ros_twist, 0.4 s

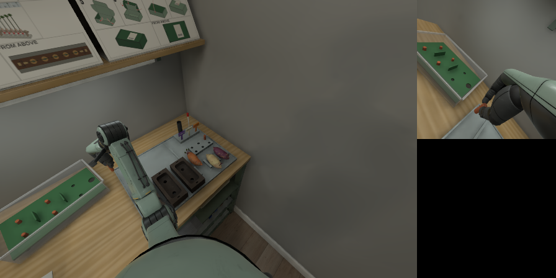R 631 294 170, 4 5 -100, 63 77 6, 1, tips 20 41 148, 22 68 150, 8 54 76, -14 52 67. Base. Camera 108 -22 748, 68 -19 -71, -27 -96 0

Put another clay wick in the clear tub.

twist: {linear: {x: -0.056, y: 0.218, z: -0.026}, angular: {x: -0.01, y: 0.01, z: 0.33}}
gripper: {position: 0.000}
thumb: {thumb_x: 0.000, thumb_y: 0.000, thumb_z: 0.000}
index: {index_x: 0.000, index_y: 0.000, index_z: 0.000}
middle: {middle_x: 0.000, middle_y: 0.000, middle_z: 0.000}
ring: {ring_x: 0.000, ring_y: 0.000, ring_z: 0.000}
cmd_vel: {linear: {x: 0.000, y: 0.000}, angular: {z: 0.000}}
